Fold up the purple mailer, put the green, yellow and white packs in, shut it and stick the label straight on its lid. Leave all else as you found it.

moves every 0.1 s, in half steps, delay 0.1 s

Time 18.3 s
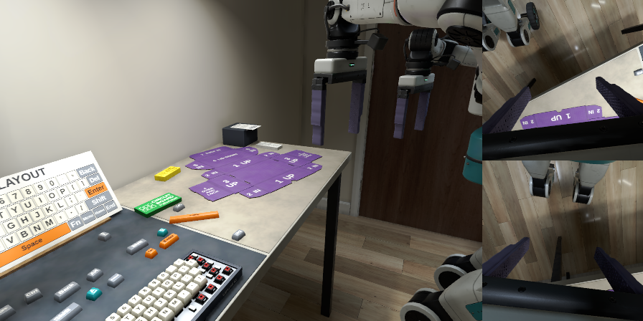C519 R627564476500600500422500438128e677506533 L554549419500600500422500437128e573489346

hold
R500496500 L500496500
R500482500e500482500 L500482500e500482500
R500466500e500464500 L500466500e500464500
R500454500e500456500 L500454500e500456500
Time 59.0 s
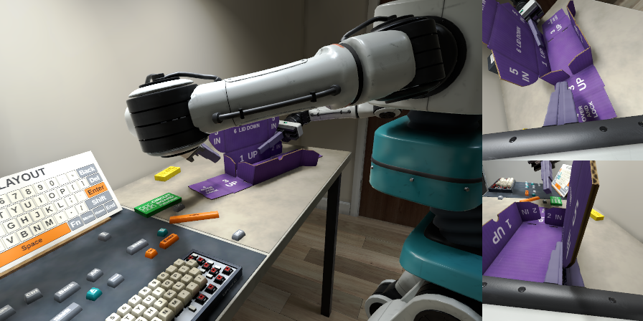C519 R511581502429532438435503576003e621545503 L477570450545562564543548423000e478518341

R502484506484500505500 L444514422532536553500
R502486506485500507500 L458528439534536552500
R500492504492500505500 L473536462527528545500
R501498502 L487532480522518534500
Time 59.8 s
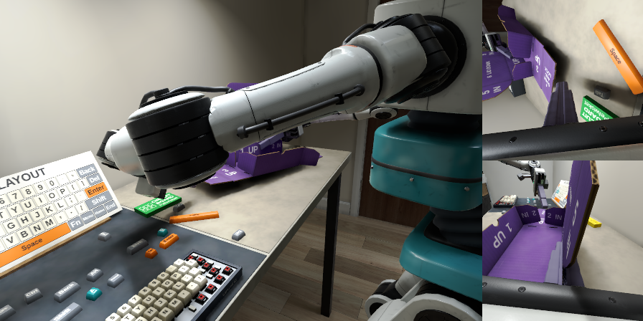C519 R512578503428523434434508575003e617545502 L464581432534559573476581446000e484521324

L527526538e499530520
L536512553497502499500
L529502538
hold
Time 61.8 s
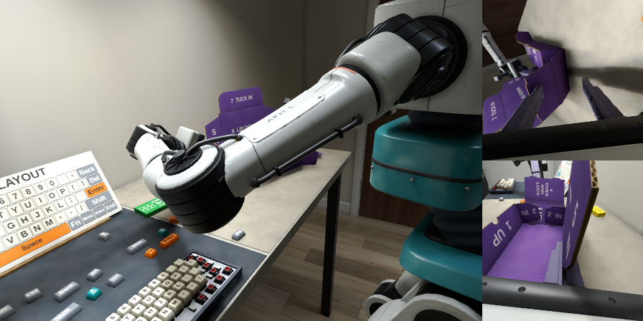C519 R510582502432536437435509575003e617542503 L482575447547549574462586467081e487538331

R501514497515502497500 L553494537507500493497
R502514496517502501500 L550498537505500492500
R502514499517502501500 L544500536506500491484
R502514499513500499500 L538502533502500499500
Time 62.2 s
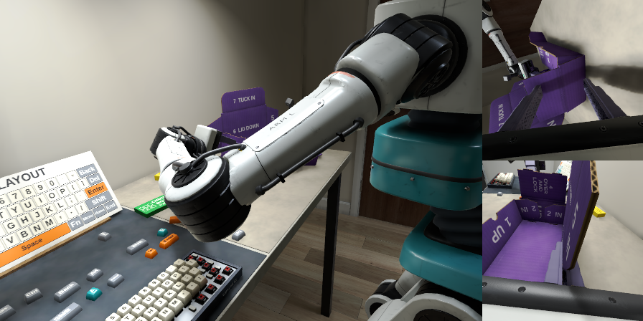C519 R511582501430538439435502576003e620543504 L494573454549542576467590471081e488542333

L533504529490502511479
L527508523475502528500
L520516516459502543492
L511522510449500557500
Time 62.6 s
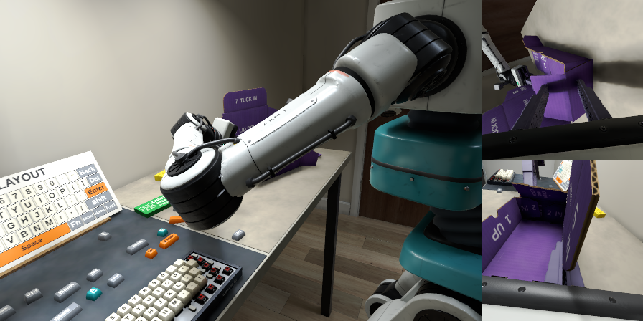C519 R511582501430538439434499575003e621544504 L500574460543557570455581462049e486541338

L507528507443500563493
L502530503443500563500
L500532504447500558496
L496534500455498548500
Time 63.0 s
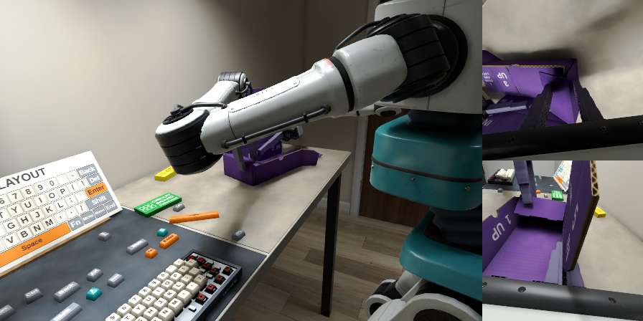C519 R511582502430538439434499575003e621543504 L502579461506592539427530438039e480531359

L493534497466498539496
L490534492472500530500
L488536489476500522490
L485538488482500516500
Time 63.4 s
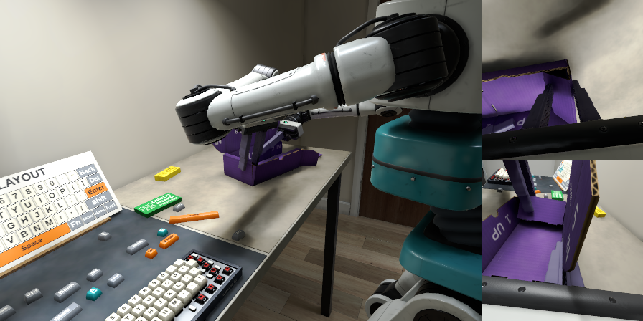C519 R511583501430538440434499575003e621543504 L501581461479596517424495435037e483526381

L484540486486500511490
L483540485489500509490
L482540483492500505490
L479540483496500500500
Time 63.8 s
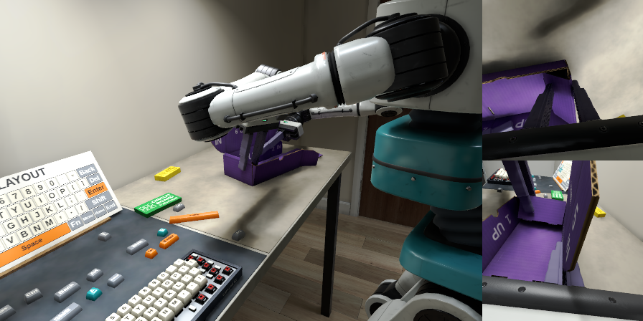C519 R512583501430538440434499576003e621544504 L501581461478596517424494435036e483526383

L478540481498500497500
L478540481501500494500
L484540482500500493490
L485536484495498496490
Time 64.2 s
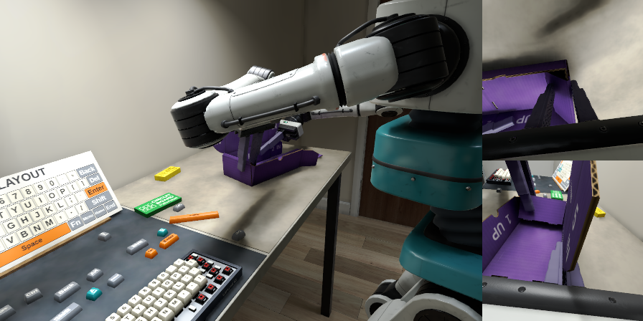C519 R511583501430539440435499576003e622544504 L500581460484596524424504435032e481527377

L485536484491500501490
L486536485492500503490
L486534485491500501490
hold
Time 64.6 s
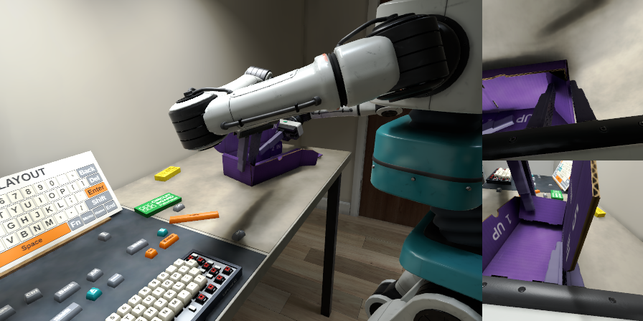C519 R511582501430539440435499576003e622543504 L500581460486596524424505435029e481527375

hold
L491528489494500502500
L495522492496500500500
L498514497499500498500
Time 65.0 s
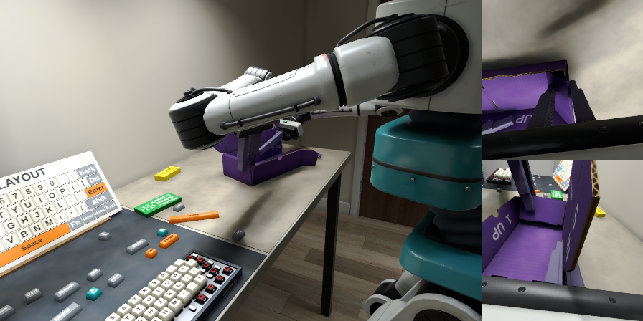C519 R511582501430539440435499576003e622543504 L500581460485596524424505435028e481527375

R497510502507500496532 L499508498
L500508500
R499510503
R499508503506502494500 L502508499500502500500
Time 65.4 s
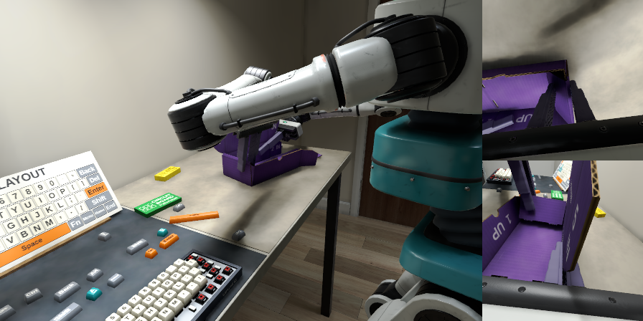C519 R511583501430539440434499575003e622544504 L500581460486596524425505435028e481527375

hold
L500508500499500498490
R505502508
R533506536506502494500
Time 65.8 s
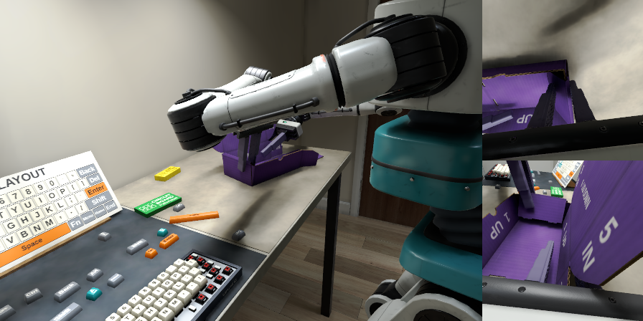C519 R511584501431541441435499576035e622543504 L500581460486596525424506435027e481527375

R561510565510504489500 L499508498
R576510577510504486500
R575512568508504487500e547474522
R564510518506508491500
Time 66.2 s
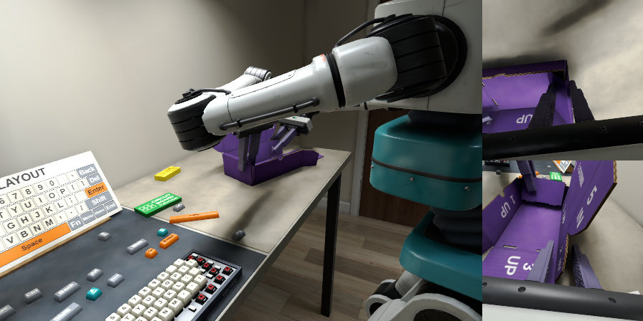C519 R525585515433551446437499578035e630540508 L500581460486596525424506435026e481527375

R550506467504512495500
R532500439502514496500
R510494431499516498500 L498508497498500501490
R485494429498514501500
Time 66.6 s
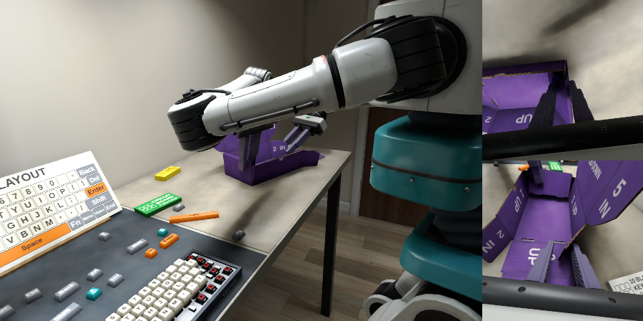C519 R534586508430555455446499584035e648537509 L500581460487596525424506436025e481527375

R464496437498512501500
R455498456498508501500
R454500473500504500500 L499508498
R459502488
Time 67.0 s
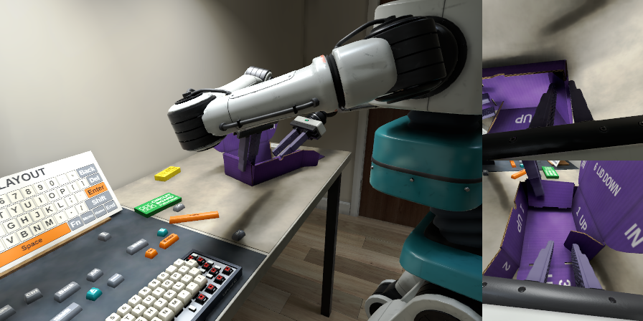C519 R527585497426555461453500588035e651537509 L500581460486596524424505435024e481527375

R475502502500498500500
R529500519501488497500 L499508498499500498500
R584498534504480495516
R609498544502486496500 L499508498499500498490
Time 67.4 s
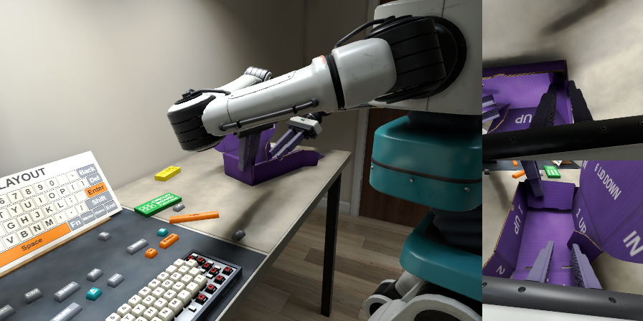C519 R528585498429556458448500586035e647538509 L500581460486596525424506435024e481527375

R610500541
R606500510500498500500
R600500474
R580502446
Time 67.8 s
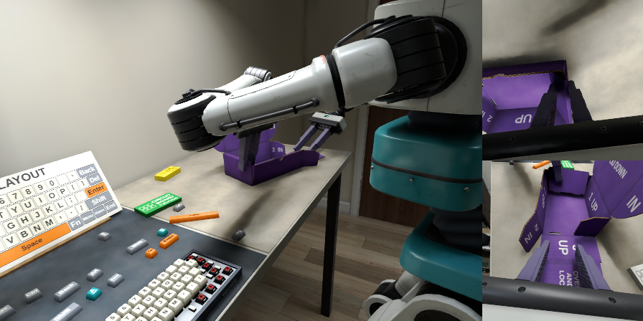C519 R552585502431557455445499583051e665532507 L500581460486596524424506435022e481527375

R552500433
R510500439
R469502460e479506509
R442508506498494501500
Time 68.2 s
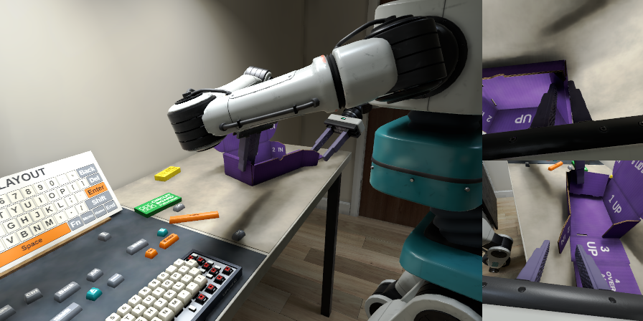C519 R559585489431557455445499583051e677527504 L500581460486596524424505435022e481527375

R434514550498488501500 L500508500499500498490
R445506555498486501500
R458496542498488501500
R459490529500492500500
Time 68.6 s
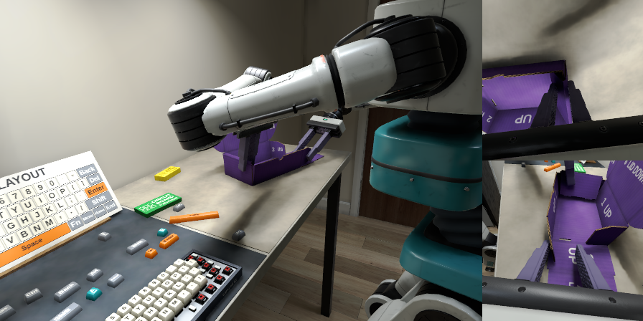C519 R547586497435556448438500578051e662534508 L500581460486596524424506435021e481527375

R453490519501494502500
R449496507499498503500 L501508497498502501500
R450500492496502505504
R454500477
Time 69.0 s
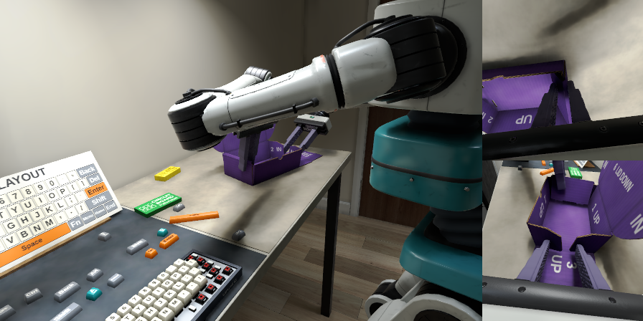C519 R537585500437555445435500576051e650537509 L500581460486596524424505435020e481527375

R462500470498500501521
R466500470
R472502475500502500523 L501508497499500498490
R480500480
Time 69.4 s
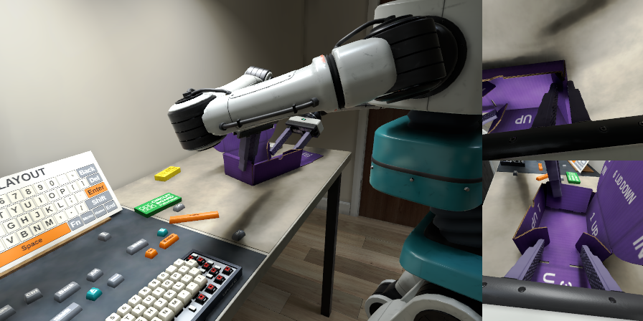C519 R529585495436553445435500576082e643539509 L500581460485596524424505435019e481527375

R487500487501500502507
R490500492
hold
hold
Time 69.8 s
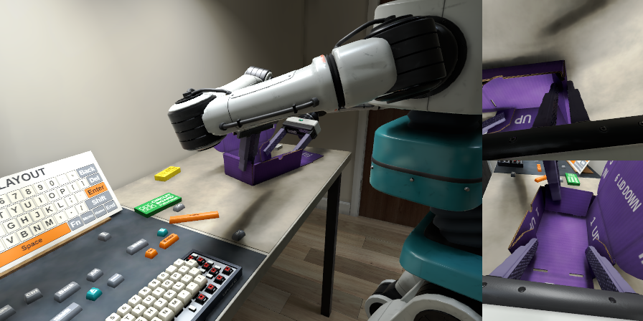C519 R526585492435553445435499576097e641540509 L500581460485596524424505435018e481527375

hold
hold
hold
R513490508506500491490
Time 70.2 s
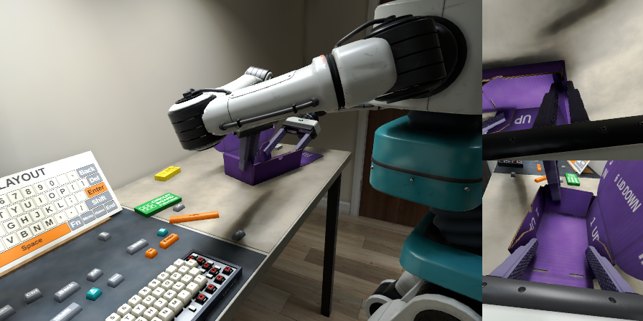C519 R526585492435553445435499576097e641540509 L500581460485596524424505435017e481527375

R524474518516500480490
R527454523526500471478
R526444521533500462490
R522448519538500459500
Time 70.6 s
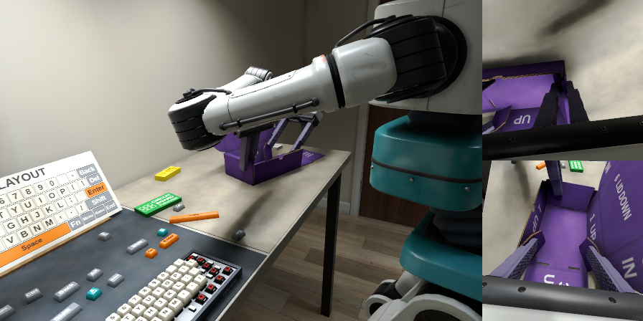C519 R531577496446571454435500576093e642531512 L500581460486596524424505435016e481527375

R518462517538500456500
R509484511538500456500
R504502507536500460500
R501516502524500475490
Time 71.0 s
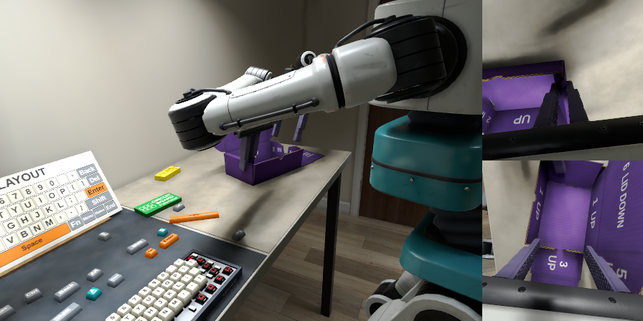C519 R534571499474594478435500576087e629515515 L500581460485596524424505435016e481527376

R500528500 L501506497499500498510
R501536502 L502502499
R500536500 L503498498496502498500
R500530500 L503496498
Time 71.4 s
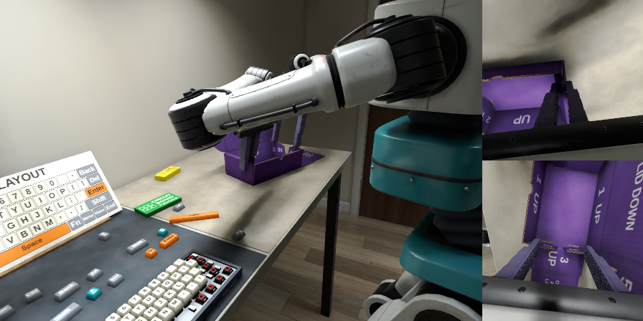C519 R535575499481597484435500576080e622514514 L500581460485596523424504435016e481527376

R503532501499500498485
R504536500
R503532501501500497493
hold
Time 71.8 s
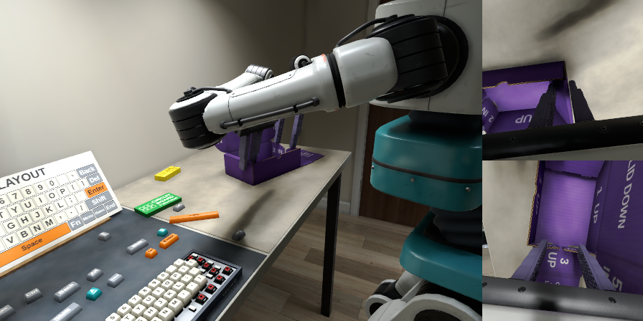C519 R534576498480597485435499576054e622514514 L501580460486596523424505436026e481526376

R502532503 L497506502497500499504
L497512502494500506500
L499520503489500512506
L498526501485498514500
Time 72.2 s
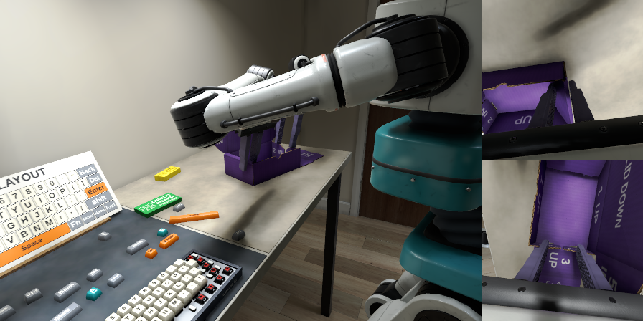C519 R534576498481597484435500576054e622515514 L501581460484596521423501436026e481526377

L496524500485500514503
L494516502487500513500
L494512499492500510489
L493508497498500504500
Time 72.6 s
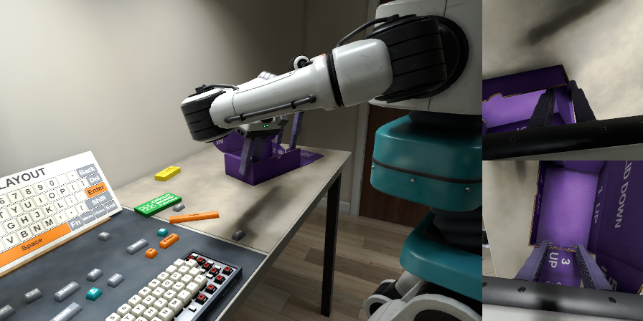C519 R534576498481597484435500576054e622515514 L500585459473596511425486436023e484526385

L497508499504500495490
L497506499508500487500
L497508499510500486491
L494506499508500487492
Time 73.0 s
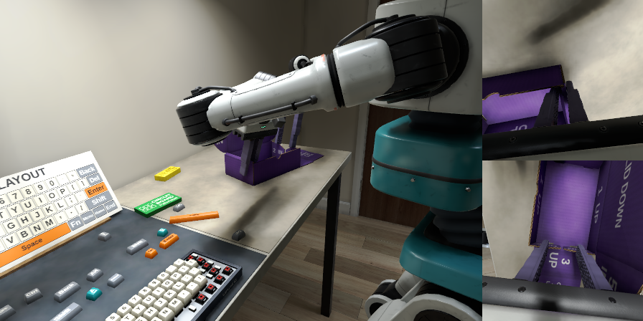C519 R534576498481597484435500576054e622515514 L500585459479596517424495435013e483527381

L494506499506500491494
L493504497501500497495
L494502499499500498495
L494500499498500501495
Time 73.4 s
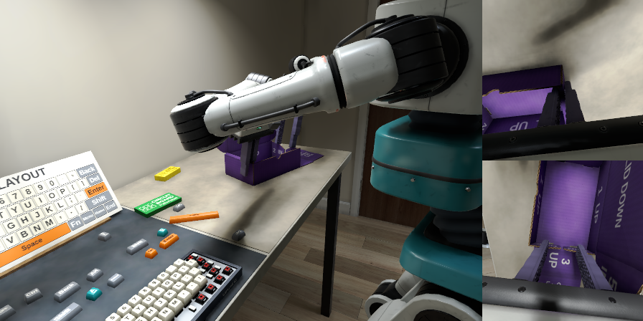C519 R534576498481597484435500576054e622515514 L500585459485597521424502435009e481528376

hold
L494500499501500497500
hold
hold
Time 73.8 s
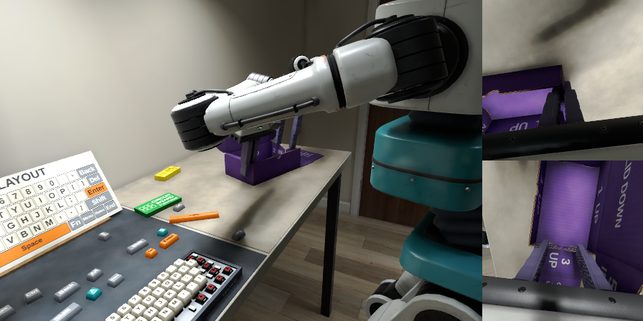C519 R534576498481597484435500576054e622515514 L500585459484597521423501436008e482528377

hold
hold
L494500499501498497504
hold
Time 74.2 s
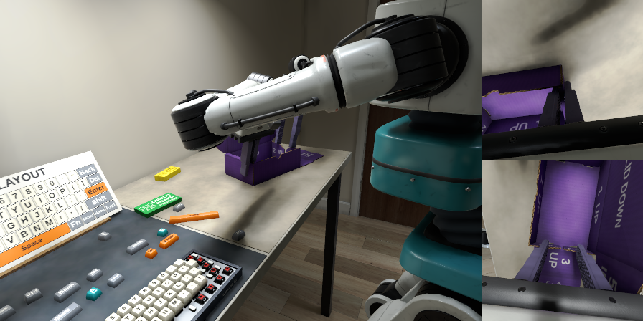C519 R534576498481597484435500576054e622515514 L500585459484597520423501436008e482528377

hold
hold
R498508501501496502460
R493466493503486505460
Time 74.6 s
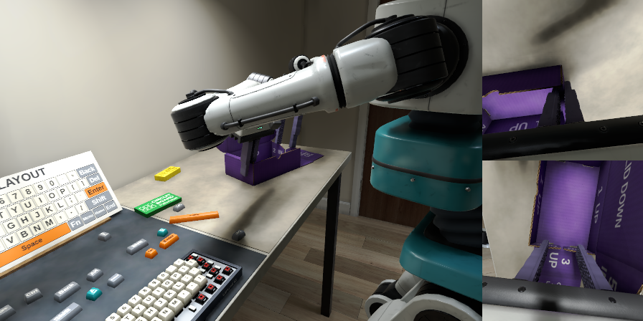C519 R534576498481597484435500576054e622515514 L500585459484597520424501435008e482528377

R476444475506466517460e499474503
R459456455508442531500 L502500499501500497500
R452482445509430537462
R446492442513428539500
